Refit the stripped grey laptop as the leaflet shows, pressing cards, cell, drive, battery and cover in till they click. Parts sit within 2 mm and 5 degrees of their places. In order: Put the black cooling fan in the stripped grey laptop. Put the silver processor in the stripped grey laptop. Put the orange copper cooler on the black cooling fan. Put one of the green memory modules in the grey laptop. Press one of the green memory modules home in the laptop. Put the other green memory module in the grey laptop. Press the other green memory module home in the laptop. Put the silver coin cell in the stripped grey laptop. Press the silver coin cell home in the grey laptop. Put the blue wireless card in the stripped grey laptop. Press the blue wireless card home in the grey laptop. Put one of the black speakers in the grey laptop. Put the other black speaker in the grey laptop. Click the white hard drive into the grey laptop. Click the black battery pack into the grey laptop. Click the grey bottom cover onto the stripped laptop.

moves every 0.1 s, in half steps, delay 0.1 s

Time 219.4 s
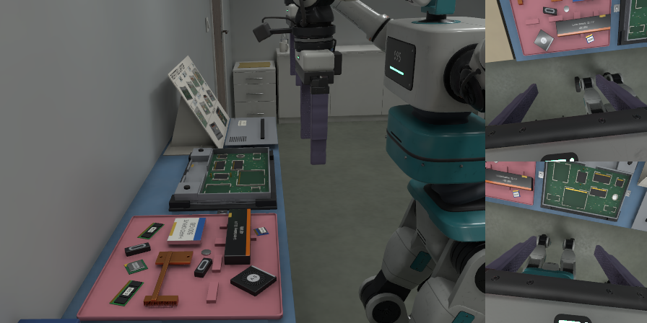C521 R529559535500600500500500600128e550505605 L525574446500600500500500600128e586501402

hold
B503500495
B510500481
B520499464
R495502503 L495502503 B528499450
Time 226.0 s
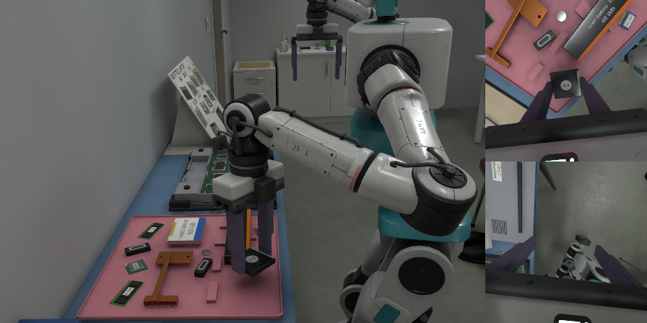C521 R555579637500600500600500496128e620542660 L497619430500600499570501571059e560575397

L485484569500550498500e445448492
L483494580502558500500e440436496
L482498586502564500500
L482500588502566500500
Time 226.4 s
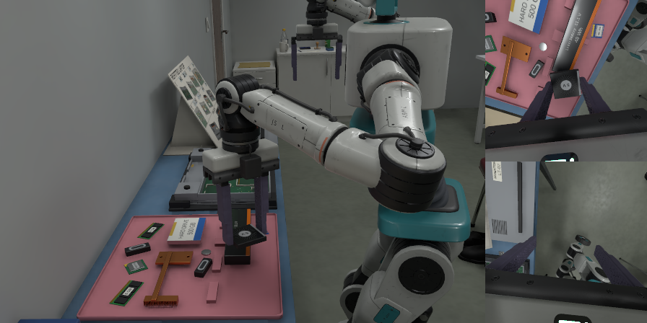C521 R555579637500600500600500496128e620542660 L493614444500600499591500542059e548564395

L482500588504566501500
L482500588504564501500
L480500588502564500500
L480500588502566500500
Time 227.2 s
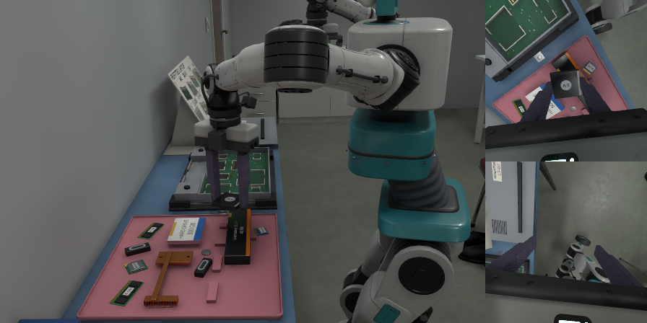C521 R555579637500600500600500496128e620542660 L485614482500600499585499447059e513528416

L480500588502566500500
L480500590502564500500
L480500588502564500500
L480500586502564500500
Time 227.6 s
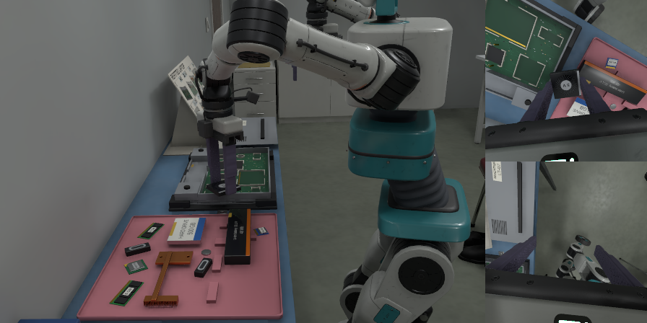C521 R555579637500600500600500496128e620542660 L481614501500600499549499413059e501520435

L483504580502560500500
L487514565502548500500
L489522547502534500500e481524538
L492526527504520503500e486528516
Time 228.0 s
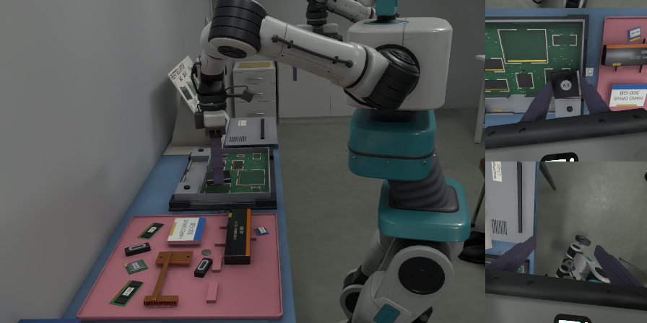C521 R555579637500600500600500496128e620542660 L477616520501600499503499400059e493523453

L497520508
L500506500502502500500
hold
hold
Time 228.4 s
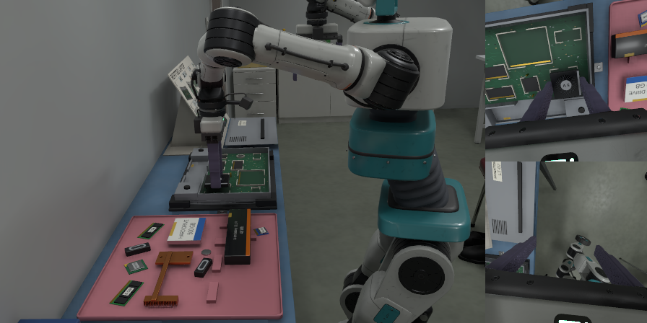C521 R555579637500600500600500496128e620542660 L476620522500600501497501400059e492525453

hold
R500502500
R500510500e500508500 L500498500e502506498
R500520500e500518500 Le505512497
R500526500e498528500 Le506516497
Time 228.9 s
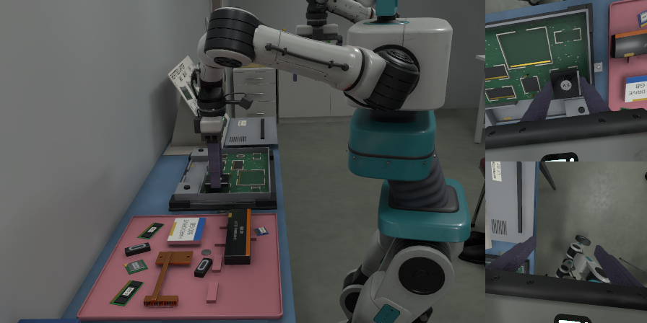C521 R555580637500600500600500496128e620543660 L476619522500600501497501400059e492525453

R500530500e498532500 Le507518495
R500532500e498532500 Le507518495
R500530500e500530500 L500500500e505518497
R500524500e500524500 Le504516499
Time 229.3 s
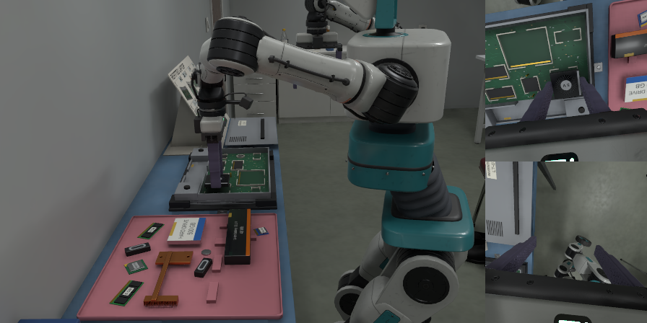C521 R555587637500600500600500496128e620550660 L476619522500600501497501400059e494529452

R500516500e500516500
L500500500
hold
hold
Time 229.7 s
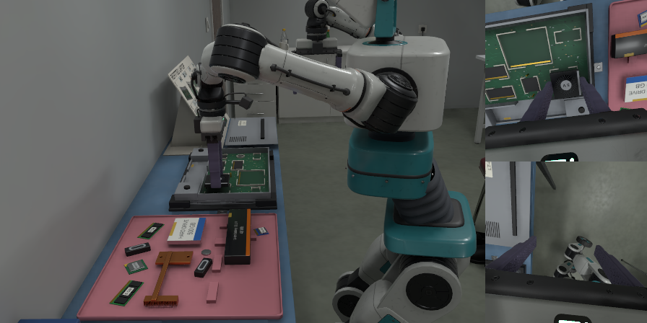C521 R555590637500600500600500496128e620553660 L476619522500600501497501400059e494531451

hold
L500508500
L500516502
L500518502500502500500
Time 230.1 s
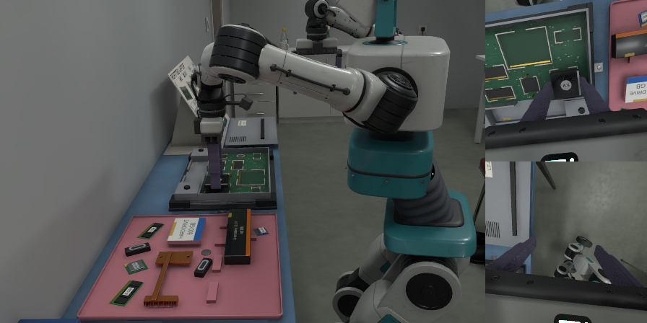C521 R555591637500600500600500496128e620553660 L476621522500600500497500400059e494532451

L500516502
hold
L500504500
hold
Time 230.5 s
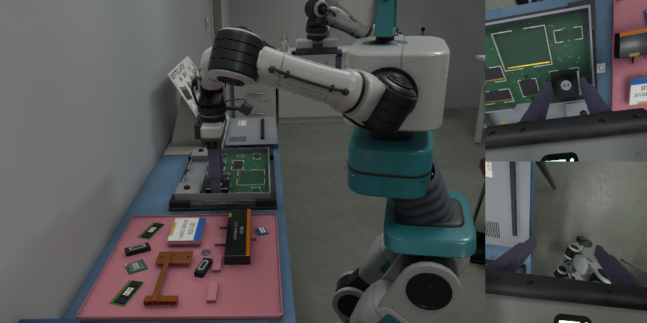C521 R555591637500600500600500496128e620553660 L476623522500600500496500400059e493533452

L500500500
hold
L500500500
L500502500
L500504500
L500506500
L500508500
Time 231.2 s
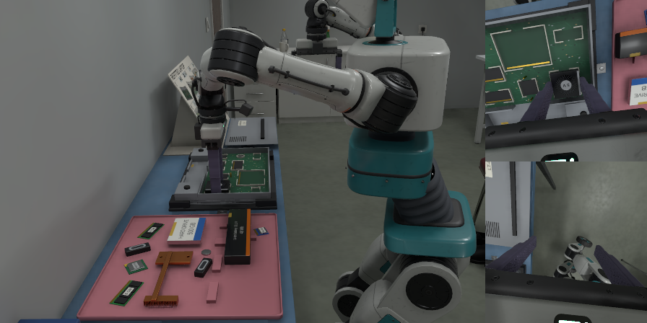C521 R555591637500600500600500496128e620553660 L476624522500600500496500400059e493533452

L502508500
hold
L502506500
hold
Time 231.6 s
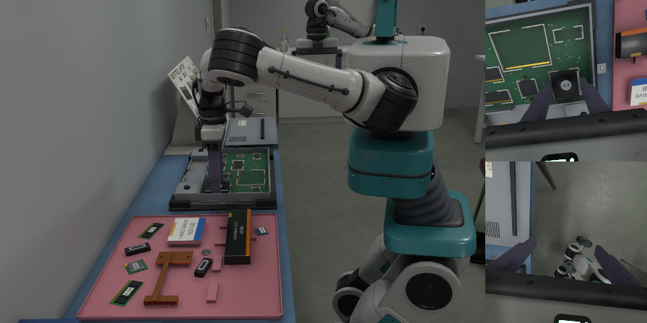C521 R555591637500600500600500496128e620553660 L476625522500600500496500400059e493533453

hold
L500500500500500500500
hold
hold
hold
L500500500500500500510
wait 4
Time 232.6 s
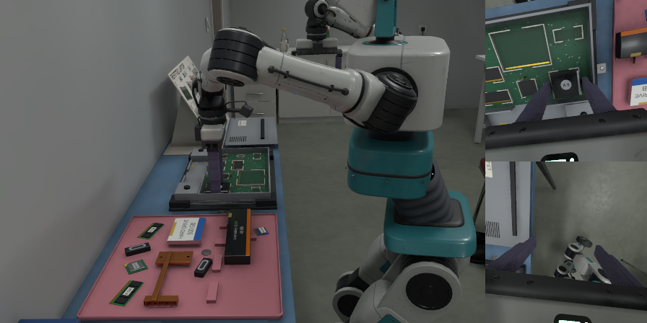C521 R555591637500600500600500496128e620554660 L476625522500600500496500400069e493533453

hold
R500496500 L500498500
R500484500e500484500 L500486500e500486500
R500468500e500468500 L500468500e500468500
R500458500e500458500 L500456500e500458500
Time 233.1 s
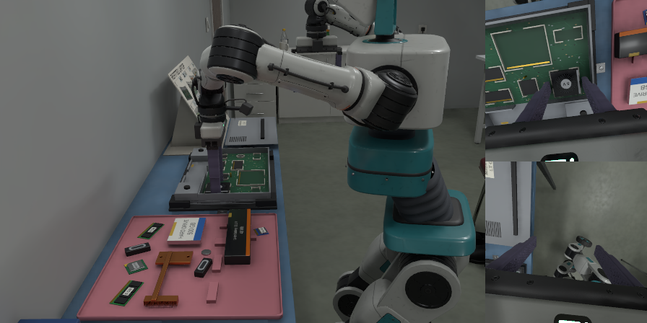C521 R555588637500600500600500496128e620552660 L476622522500600500496500400069e493532453

R500458500e500458500 L500456500e500458500
R500466500e502462500 L500464500e498462502
R500480500e502476500 L500480500e500474502
L500496500e500494500
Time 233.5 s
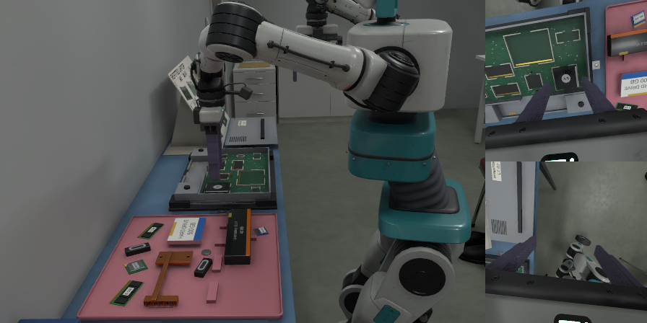C521 R555579637500600500600500496128e620543660 L476613522500600500496500400069e493523453

R500500500
hold
hold
hold
L498500500
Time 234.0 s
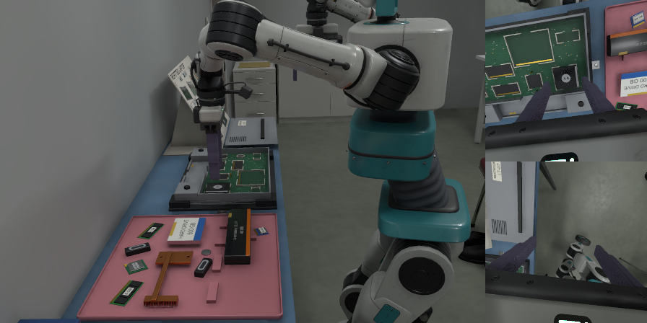C521 R555579637500600500600500496128e620542660 L476613522500600500496500400069e493522453

L495498495500496502500
L488494486498492502500
L479490477497488504500
L470486470497482508500
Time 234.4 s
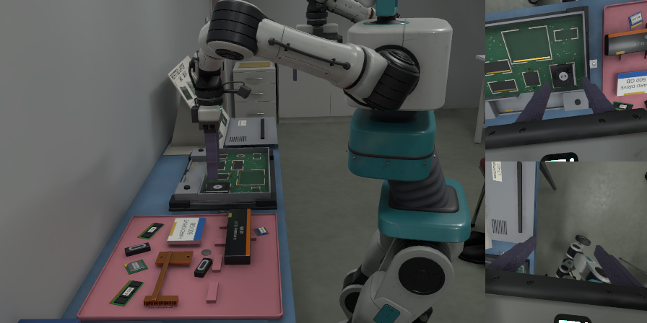C521 R555579637500600500600500496128e620542660 L474613520499600499500499400069e494522452

L463480459495478509500e515476482
L456476450495474509500e517474480
L454470441494468511500e520474472
L449466428494462513500e524474469
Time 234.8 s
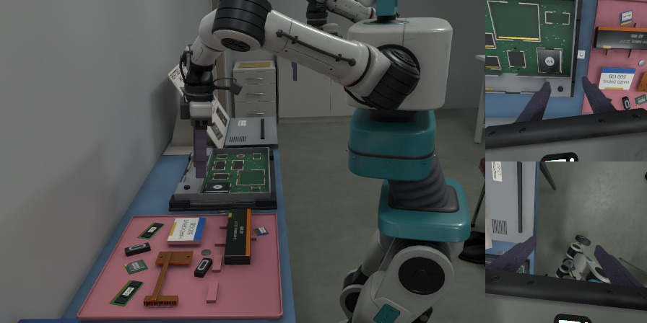C521 R555579637500600500600500496128e620542660 L466608510492600495519497402069e496518448

L446460420496458516500e529472464
L448456412498454518500e534472460
L451452404498448518500e536474459
L456450397500444516500e540476457
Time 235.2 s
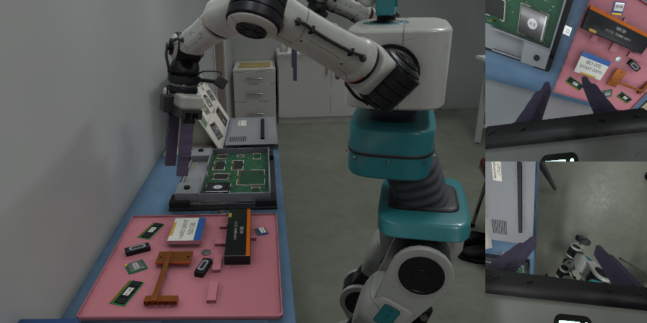C521 R555579637500600500600500496128e620542660 L454599492483598489551499414069e503512440

L461448390500442518500e545478454
L468450382502438518500e547484452
L476452378506436517500e550488448
L487456377508434517500e552494447
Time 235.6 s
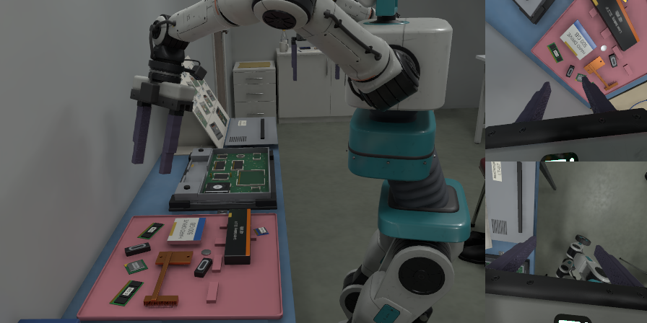C521 R555579637500600500600500496128e620542660 L447588467477596482584510446069e513508429

L497462376510430517500e553502449
L506470380512428516500e553510449
L514480385514430514500e551516451
L521492390516430512500e549522452
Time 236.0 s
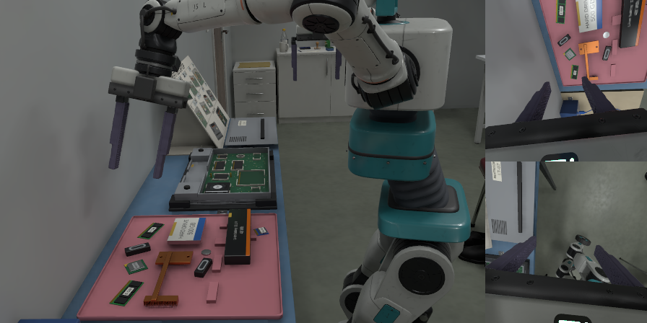C521 R555579637500600500600500496128e620542660 L447580437476595479597525504069e528510413

L526506401519430511500e545532454
L530516413521430507500e540538457
L532528426522432505500
L532536442522434503500
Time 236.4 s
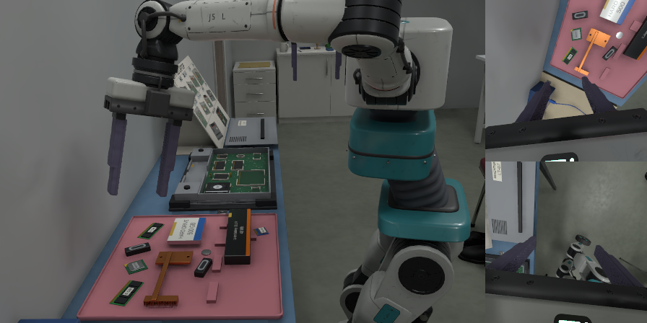C521 R555579637500600500600500496128e620542660 L453582419479596483582527550069e536516405

L530544458522438499500e520552472
L526550471523440497500e511556477
L520556487521444497500e507560481
L516554502519448495500e498562486
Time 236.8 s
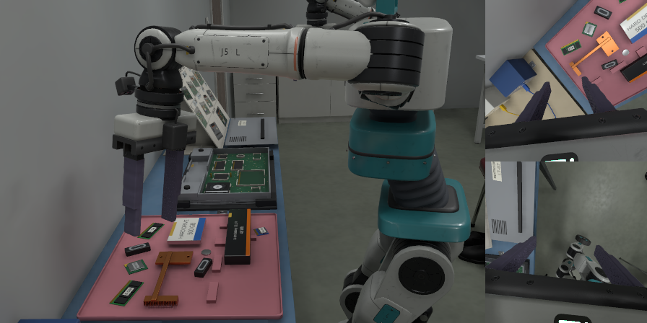C521 R555579637500600500600500496128e620542660 L459592411485599492549514586069e541528399

L510552516519452493500e487560492
L504550527517456492500e480556497
L499546536516460490500e478552501
L494540542513462492500e473546504
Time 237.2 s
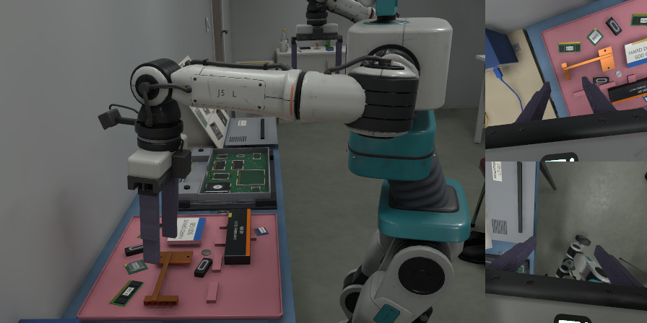C521 R555579637500600500600500496128e620542660 L460604416492600502516499599069e540541397

L492534545509466491500e468542510
L487526551507470491500e464538511
Re502496498 L485518550507472491500e463526517
Re502500498 L485514550503474492500e463518519
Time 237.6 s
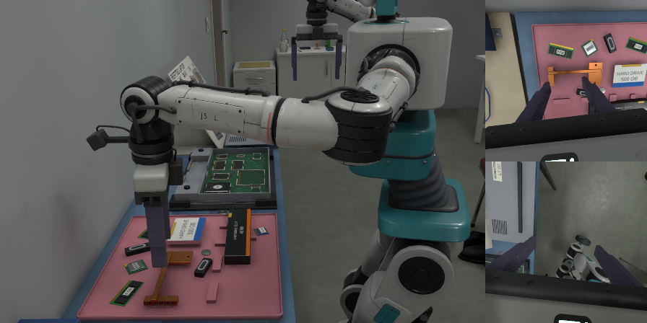C521 R555579637500600500600500496128e620542660 L458611427498600509487491599069e531551400

Re500500498 L483506548501476494500e463512519
L482500546499478496500e463508519
L482496540499480496500e467506520
L483494536496482497500e467500520
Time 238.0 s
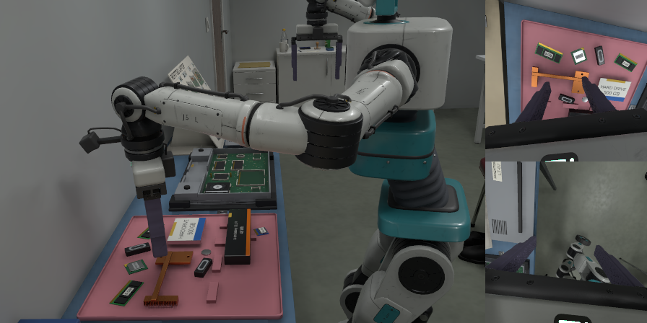C521 R555579637500600500600500496128e620542660 L454611436500600508472492596069e524553403

L483492534496484497500e469494520
L486488530496486499500e473494519
L487488524494486499500e475490517
L487488520494488501500
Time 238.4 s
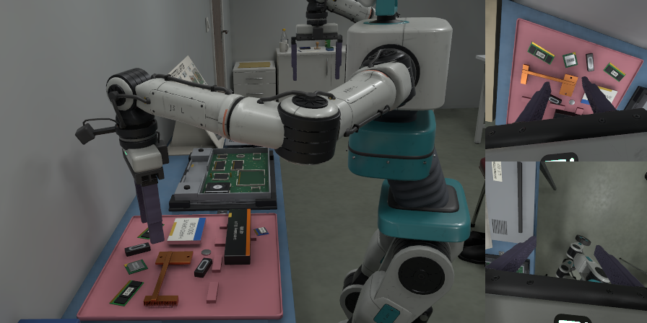C521 R555579637500600500600500496128e620542660 L451609443501600505460496591069e518553408

L487488518496490501500
L492490515496492501500
L493490509496492501500e489488507
L495492507
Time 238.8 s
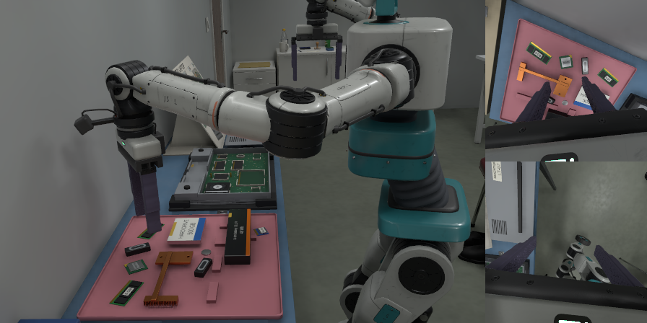C521 R555579637500600500600500496128e620542660 L448607447500600501452500588069e513551411

L495494505498496500500
L497498504
hold
hold
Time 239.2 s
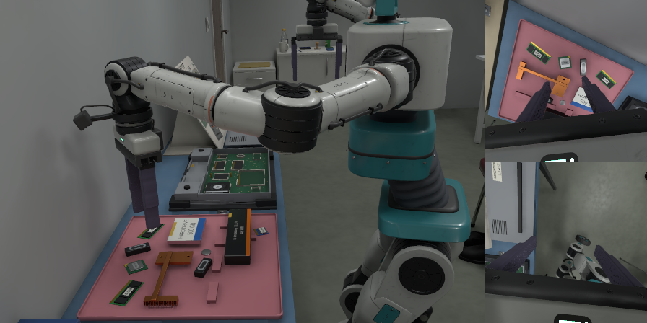C521 R555579637500600500600500496128e620542660 L447606448500600500451501587069e512550412

L496510497
L491522495500502500487
L483538492
L478552487502502502500
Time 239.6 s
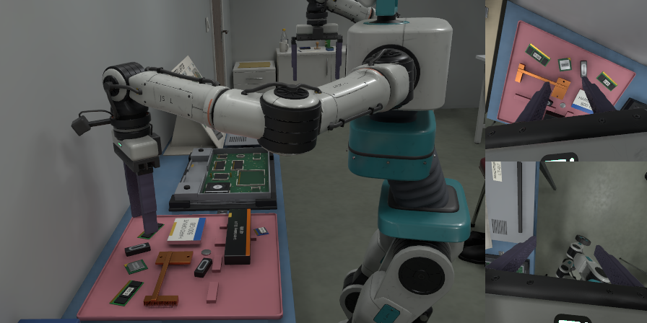C521 R555579637500600500600500496128e620542660 L446609447500600500451500587069e512551412

L476558487
L478554487
L483538492500502500500
L490522497
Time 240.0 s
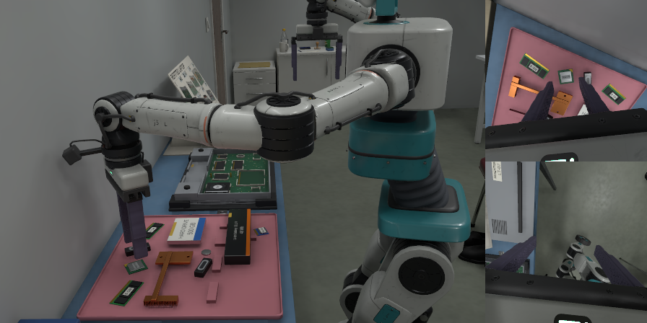C521 R555579637500600500600500496128e620542660 L441621444500600501452499588056e510554414

L496510497
hold
hold
hold
L500510502
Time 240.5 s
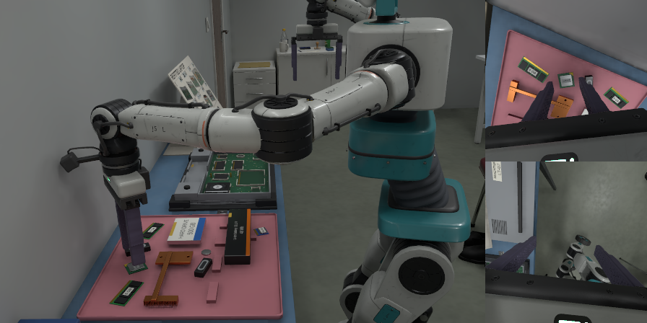C521 R555579637500600500600500496128e620542660 L440623444500600501453499588056e510555415

L502520502498498500500
L502526500
L500524500
L500518500
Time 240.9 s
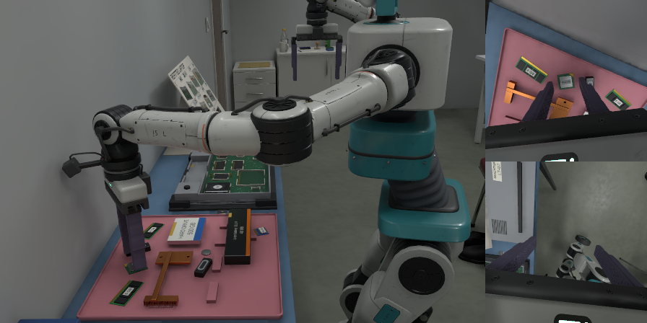C521 R555579637500600500600500496128e620542660 L440627444500600500452500588056e510556415

L500512500
hold
hold
L500500500500500500477
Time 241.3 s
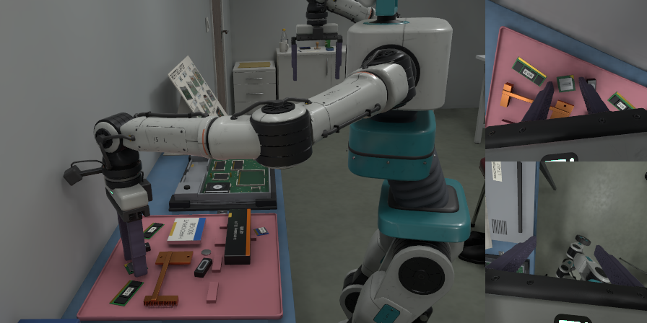C521 R555579637500600500600500496128e620542660 L440629444500600500452500588056e510557415

hold
hold
hold
hold
hold
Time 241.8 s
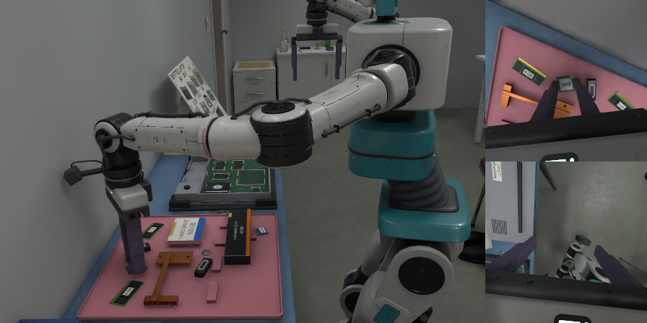C521 R555579637500600500600500496128e620542660 L440629444500600500452500588037e510557415

hold
L500500500500500500496
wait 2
L500492500
L500480500
L500462500
L502450502500504500500e503482496
L504448513500512500500e500476498
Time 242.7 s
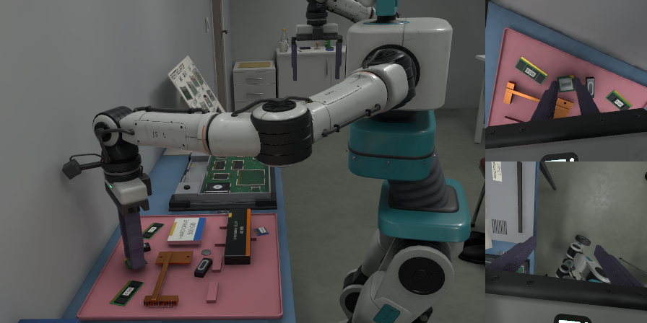C521 R555579637500600500600500496128e620542660 L440625444500600500452500588037e510556415

L509454521500524500500e496482501
L513470536500538500500
L517484549500550498500
L521494555500558498500
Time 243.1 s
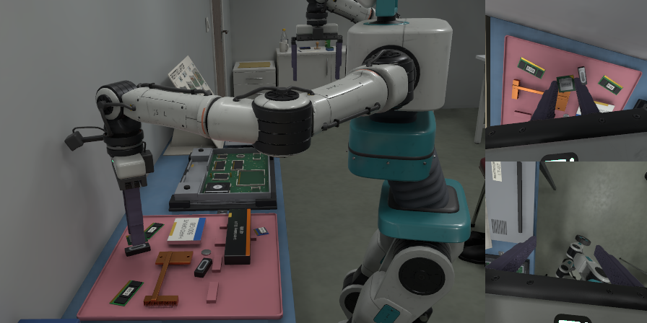C521 R555579637500600500600500496128e620542660 L442616449499600500469500595037e510552415

L522498560502564500500
L524500562502564500500
L524500562500564500500
L524502560500564498500
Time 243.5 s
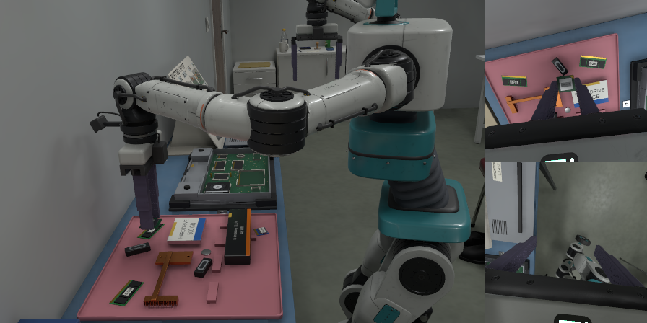C521 R555579637500600500600500496128e620542660 L448615463499600500521500598037e507553417

L524500560500564498500
L524500560500564498500
L524500560502564500500e481496524
L522500560502564500500
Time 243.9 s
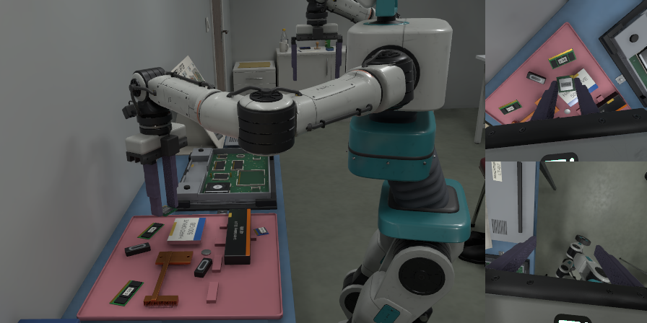C521 R555579637500600500600500496128e620542660 L452615475500600500561500579037e504554421

L522500560500564500500
L524500560500564500500
L524500560500564500500
L522500560500564500500
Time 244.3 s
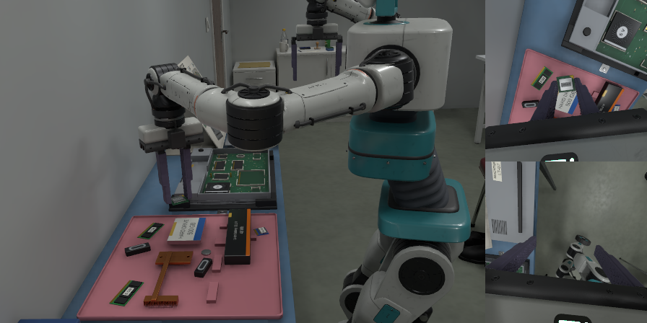C521 R555579637500600500600500496128e620542660 L457615488500600500591499541037e500553427

L522500562502564500500
L524500562502564500500e481498536
L524500560500564500500e481492538
L522500560500564500500e480496544
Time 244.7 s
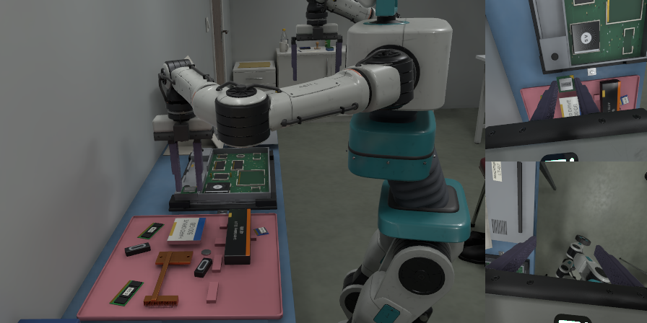C521 R555579637500600500600500496128e620542660 L462615502501600500600499492037e495554435

L522500560500564500500
L522500560502564500500
L524500560502564500500
L524500560500562500500
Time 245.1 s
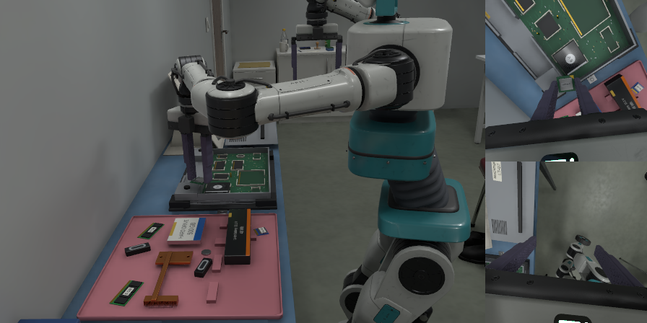C521 R555579637500600500600500496128e620542660 L468615517500600500580500440037e490554447

L522500560500562500500
L522500562500564500500
L524500560502564500500
L522500558502562500500e493494552
